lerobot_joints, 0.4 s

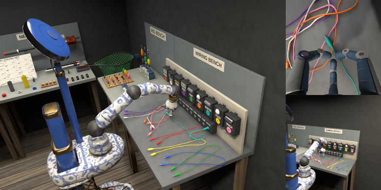R joints 2 50 10 64 13 67 54, 646 118 856, -2 34 -94, 57 -77 -29, 11, tips 0 -14 132, 11 7 131, -12 7 131. Torso joints 440. Base. Camera -45 -1334 1930, 28 83 -49, 92 -37 -10
{"j1.pos": 2.3, "j2.pos": 50.3, "j3.pos": 10.2, "j4.pos": 63.7, "j5.pos": 13.4, "j6.pos": 66.9, "j7.pos": 54.0, "grip.pos": 8, "thumb_x.pos": 0.0, "thumb_y.pos": -14.3, "thumb_z.pos": 132.0, "index_x.pos": 11.5, "index_y.pos": 6.6, "index_z.pos": 131.2, "middle_x.pos": -11.9, "middle_y.pos": 6.9, "middle_z.pos": 130.9, "t1.pos": 439.6, "forward.pos": 0.0, "left.pos": 0.0, "turn_left.pos": 0.0}

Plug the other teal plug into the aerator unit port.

{"j1.pos": -1.6, "j2.pos": 49.6, "j3.pos": 10.2, "j4.pos": 62.6, "j5.pos": -2.2, "j6.pos": 67.8, "j7.pos": 28.3, "grip.pos": 11, "thumb_x.pos": 0.0, "thumb_y.pos": -15.5, "thumb_z.pos": 133.0, "index_x.pos": 13.7, "index_y.pos": 7.6, "index_z.pos": 132.7, "middle_x.pos": -14.2, "middle_y.pos": 8.4, "middle_z.pos": 132.4, "t1.pos": 439.6, "forward.pos": 0.0, "left.pos": 0.0, "turn_left.pos": 0.0}
